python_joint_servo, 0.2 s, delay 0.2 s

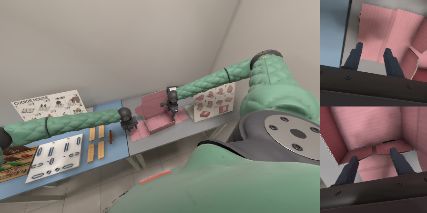R joints 80 67 -120 119 64 -58 -26, 555 -387 81, 1 0 -100, 100 -7 1, 65. L joints 72 25 -109 109 64 -68 87, 578 -47 71, 0 -6 -100, -7 -100 6, 44. Torso joints 924. Base. Head -29 50. Camera 127 -40 828, 56 -31 -77, -49 -87 0
right.servo_j([1.400, 1.171, -2.090, 2.068, 1.122, -1.020, -0.456])
right.gripper.move(0.065)
left.servo_j([1.257, 0.431, -1.902, 1.900, 1.124, -1.181, 1.519])
left.gripper.move(0.044)
torso.move(0.924)
base.move(0.000, 0.000, 0.000)
head.move(-0.507, 0.874)

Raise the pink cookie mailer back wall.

right.servo_j([1.387, 1.162, -2.095, 2.048, 1.128, -1.003, -0.465])
right.gripper.move(0.068)
left.servo_j([1.238, 0.472, -1.917, 1.894, 1.102, -1.144, 1.489])
